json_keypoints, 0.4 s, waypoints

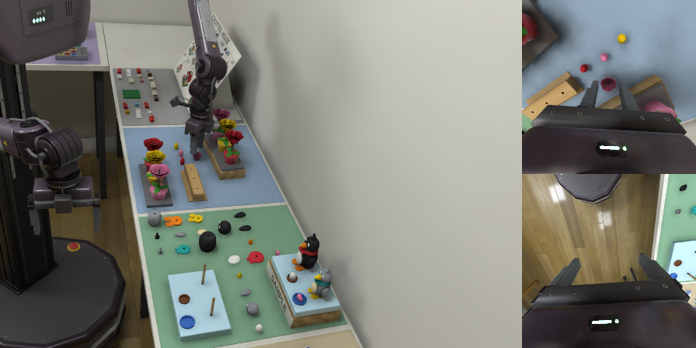R 389 -223 174, 0 0 -100, 71 71 0, 110. L 316 376 46, 0 -1 -100, -17 98 -1, 38. Base. Camera 1048 -773 975, -32 74 -59, 85 49 16
{"right": {"points": [389.3, -223.5, 293.9, 343.1, -269.3, 173.9, 435.0, -177.4, 173.8]}, "left": {"points": [315.9, 376.9, 165.7, 311.0, 404.6, 45.5, 321.1, 347.2, 46.0]}, "base": [0.0, 0.0, 0.000]}

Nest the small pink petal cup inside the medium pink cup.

{"right": {"points": [389.5, -223.6, 293.8, 343.2, -269.4, 173.8, 435.1, -177.4, 173.7]}, "left": {"points": [315.7, 376.5, 146.9, 310.8, 404.2, 26.6, 320.9, 346.8, 27.2]}}
